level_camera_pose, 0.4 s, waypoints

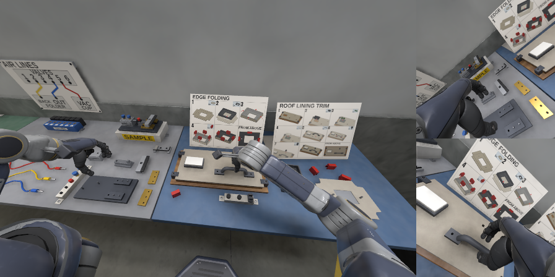R 122 504 362, 0 100 0, 8 0 100, 28, tips 15 26 124, 24 68 126, 6 68 126, -10 41 61, -22 40 55. L -384 397 296, 0 100 0, -12 0 -99, 61, tips 15 -9 124, 24 -84 125, 7 -84 125, -10 -41 66, -21 -39 59. Base. Head 7 43. Camera 596, 0 68 73, 100 0 0
R530626340500600500508500600028t500500500i500500500m500500500r500500500l500500500 L404599324500600500488500401061t500500500i500500500m500500500r500500500l500500500 B500500500 E500500

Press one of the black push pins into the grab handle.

R524621324500600500510500599029t500499500m500501500r500500505l501499503 L404599324500600500488500401060r500500499l501500499 E499500
